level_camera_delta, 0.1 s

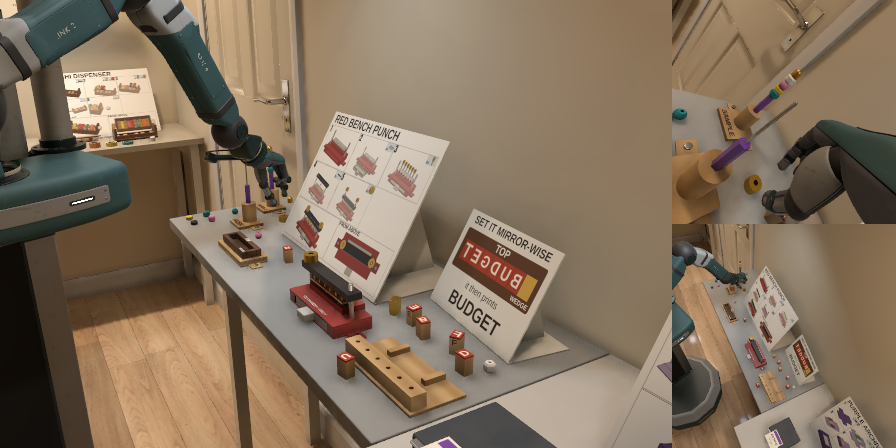R -148 406 1415, 19 98 12, 48 -20 86, 18, tips 15 23 124, 15 70 125, 6 43 74. Base. Camera 474, -1 32 95, 100 3 0

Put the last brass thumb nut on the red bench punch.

R505509512485496507499t500500500i500500500m500500500 B500500500
